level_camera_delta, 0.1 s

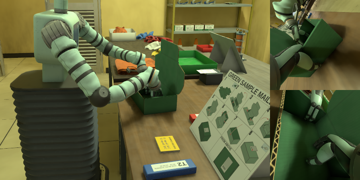R 112 549 1276, 1 100 0, 49 0 87, 44, tips 12 12 105, 18 68 105, 3 68 105. L 68 544 1425, 17 99 -2, -29 7 96, 7, tips 13 -28 105, 18 -47 105, 3 -50 104. Base. Camera 564, 0 35 94, 100 0 0

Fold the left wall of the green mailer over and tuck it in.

R500507499500500501501t502500501i500500500m501498500 L500512501500500500493t500493498i500502500m500499500 B500500500
